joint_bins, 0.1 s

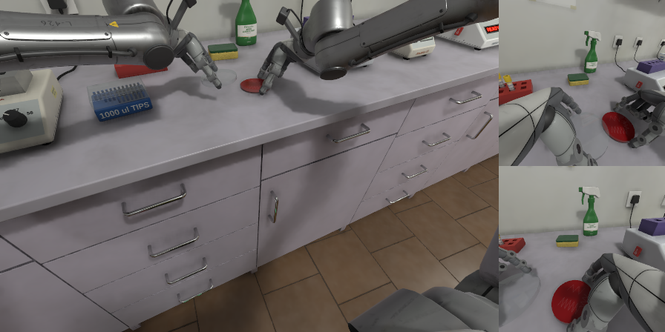R joints -48 139 34 110 68 -18 114, 690 -336 16, 23 52 -83, 89 -45 -3, 54, tips 11 2 134, 16 97 135, 7 47 73, -11 45 64. L joints 106 29 -88 85 81 -38 93, 703 -212 53, -16 -58 -80, -98 20 5, 59, tips 10 1 134, 17 -102 135, 7 -47 73, -11 -44 65. Torso joints 480. Camera 130 -37 302, 65 -31 -69, -42 -91 0

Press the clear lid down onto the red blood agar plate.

128 128 128 128 128 128 128 97 128 128 128 128 128 128 128 128 128 128 128 128 126 117 135 110 142 125 105 109 128 128 128 128 128 128 128 128 128 128 128 128 128
